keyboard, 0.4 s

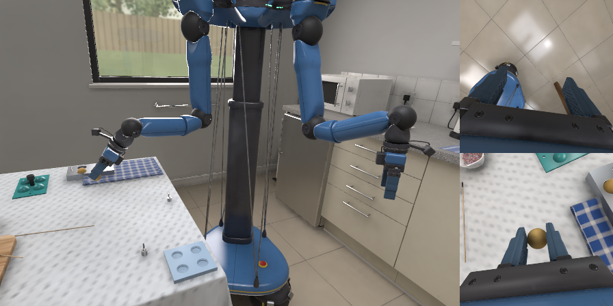R -484 434 907, -62 77 -16, -25 0 97, 33. L 514 369 748, 3 100 -8, -42 -6 -91, 94. Base. Camera 526, 2 34 94, 100 -5 0

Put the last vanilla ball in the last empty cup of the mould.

R> a63 w76 e11 x2
